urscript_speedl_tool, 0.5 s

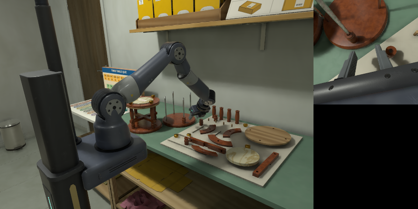R 194 506 1274, -26 73 63, 92 0 38, 41. Base. Camera 583, -2 31 95, 100 7 0

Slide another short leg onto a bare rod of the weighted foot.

speedl(in_tool([-0.046, 0.096, -0.035, 0.03, -0.09, -0.02]), a=5)
rq_move(159)
set_base([0.000, 0.000, 0.000])
